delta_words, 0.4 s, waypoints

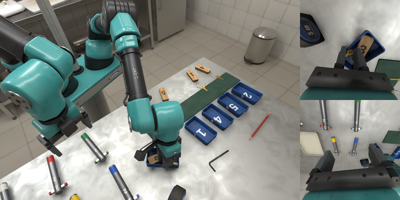R -253 423 260, 0 100 0, 60 0 80, 94. L 4 603 260, -6 96 -26, -45 20 87, 24. Camera 1491, -6 75 66, 100 8 0

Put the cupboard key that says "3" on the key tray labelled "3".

R right 0 L left 2 up 32 away 3 tipaway 1 cw 1 open 36
